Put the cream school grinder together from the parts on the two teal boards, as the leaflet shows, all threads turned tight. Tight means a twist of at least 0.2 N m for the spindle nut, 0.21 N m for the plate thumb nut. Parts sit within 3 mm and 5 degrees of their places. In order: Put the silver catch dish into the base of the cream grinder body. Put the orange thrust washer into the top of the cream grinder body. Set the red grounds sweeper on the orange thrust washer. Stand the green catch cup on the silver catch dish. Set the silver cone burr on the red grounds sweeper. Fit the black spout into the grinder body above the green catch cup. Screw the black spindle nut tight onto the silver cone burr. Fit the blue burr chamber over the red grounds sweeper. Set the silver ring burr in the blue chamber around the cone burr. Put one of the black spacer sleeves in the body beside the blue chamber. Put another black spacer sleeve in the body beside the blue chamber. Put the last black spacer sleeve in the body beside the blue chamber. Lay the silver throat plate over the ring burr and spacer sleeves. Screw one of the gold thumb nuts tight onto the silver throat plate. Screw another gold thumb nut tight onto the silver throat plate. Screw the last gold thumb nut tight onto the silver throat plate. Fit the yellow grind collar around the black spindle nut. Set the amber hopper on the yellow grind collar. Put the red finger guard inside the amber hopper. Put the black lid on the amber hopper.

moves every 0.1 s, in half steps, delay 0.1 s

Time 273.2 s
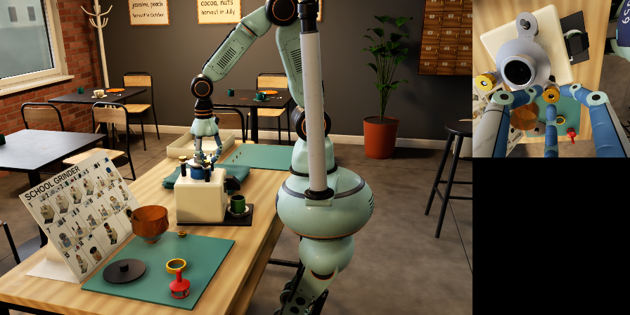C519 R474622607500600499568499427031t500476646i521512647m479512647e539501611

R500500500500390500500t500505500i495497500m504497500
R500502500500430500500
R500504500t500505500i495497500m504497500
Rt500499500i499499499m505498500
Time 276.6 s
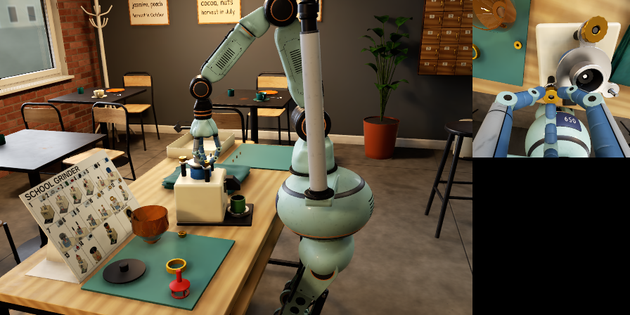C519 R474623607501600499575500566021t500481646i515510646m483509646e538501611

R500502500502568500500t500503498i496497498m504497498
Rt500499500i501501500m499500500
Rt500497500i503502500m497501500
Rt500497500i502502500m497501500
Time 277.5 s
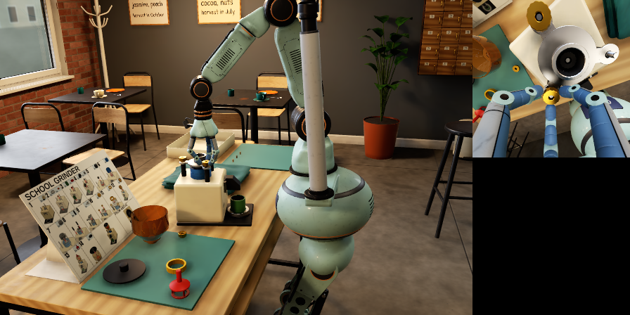C519 R474623607501600499595499531030t500477646i519512646m479511646e538501611

R500494500498406500500m500501500
R500496500498386500500
R500500500500384500500
R500500498500384500500
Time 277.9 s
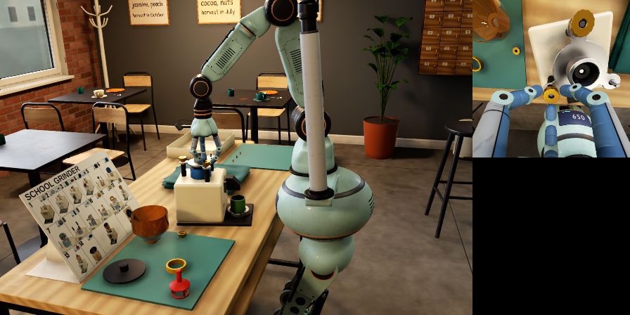C519 R474622607501600499562500578031t500476646i520512646m479512646e539501611

R500500500500382500500
R500500500500382500500
R502500500500382500500
R500500500500382500500
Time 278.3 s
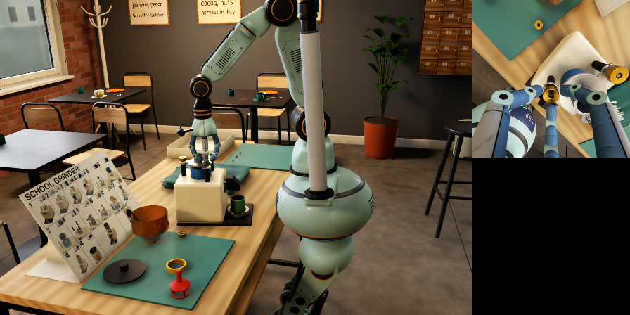C519 R474622607501600500467500595031t500476646i520512646m479512646e539501611

R500500500500384500500
R500500500500384500500
R500500500500382500500
R500500500500382498500
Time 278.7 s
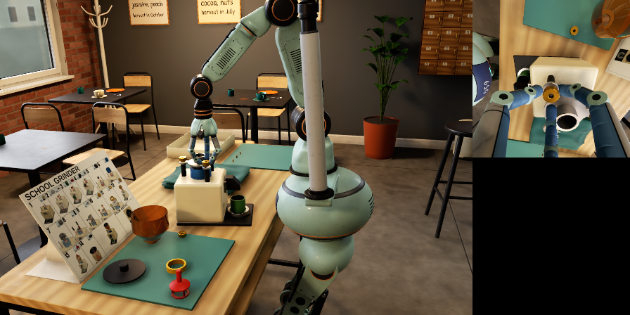C519 R474622607500600500411500545031t500476646i520512646m479512646e539501611

R500500500500382498500
R500500500500380500500
R500500500500382500500
R500500500500384500500
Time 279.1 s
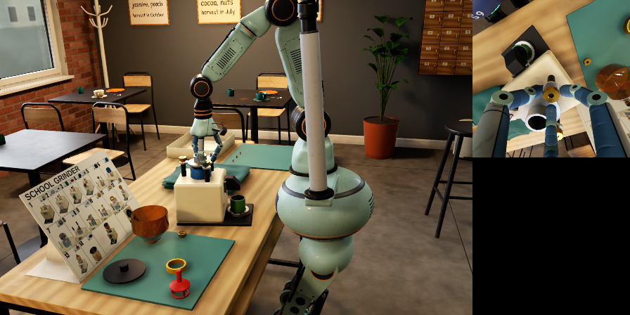C519 R474622607500600500414500449031t500476646i520512646m479512646e539501611

R500502500500382500500
R500500500500382500500
R500500500500382500500
R500500500500382500500
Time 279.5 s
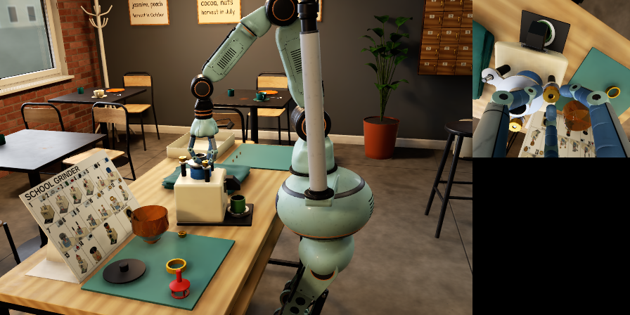C519 R474622607500600500475500403031t500476646i520512646m479512646e539501611

R500500500500382500500
R500500500500382500500
R500500500500382500500
R500500500500382500500
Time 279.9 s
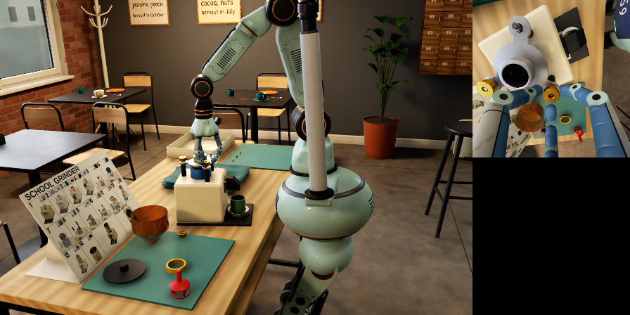C519 R474622607500600499569499427031t500476646i520512646m479512646e539501611

R500500500500392500500t500504500i496498500m504498500
R500502500500432500500
R500504500500476500500t500504500i496498500m504498500
Rt500504500i496497500m504498500
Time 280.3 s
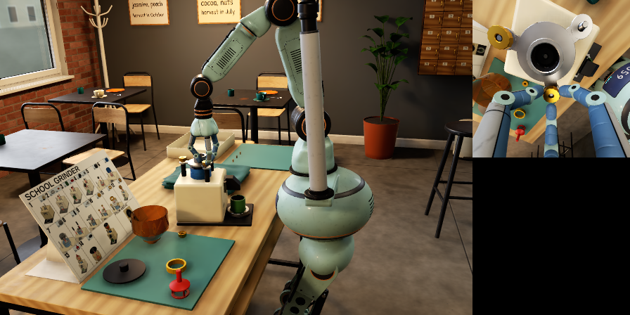C519 R474622607500600499598499480026t500479646i518511647m482511646e539501611

Rt500501500i498498499m502499499
Rt500505497i492495496m507496496
Rt500510495i487492492m513492493
R500502500500508500500t500512494i484490491m515491492
R500500500500550500500
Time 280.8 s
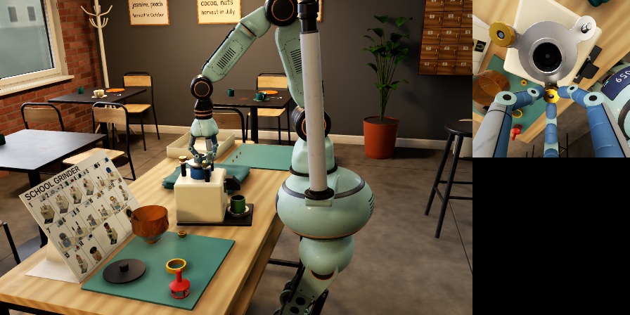C519 R474622607500600499598499483021t500481646i516510646m484509646e539501611

R500502500500594500500t500510496i487492494m512493494
R498502500500614500500t500505498i493496497m506497497
R498502500500618500500t500503499i496497498m503498498
R500504500500620500500
